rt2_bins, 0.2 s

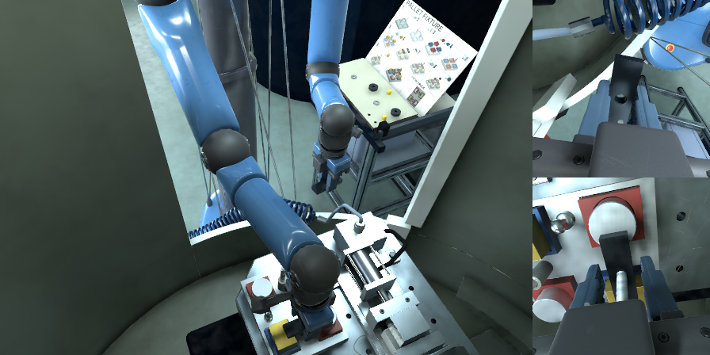R 673 -206 448, 0 0 -100, 100 -9 0, 42. L 361 64 376, 2 0 -100, -100 -3 -2, 26. Base. Camera 896 -408 1252, -56 30 -78, 48 88 0

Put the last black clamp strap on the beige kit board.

0 128 128 128 128 128 128 220 128 128 128 128 128 128 220 128 128 128
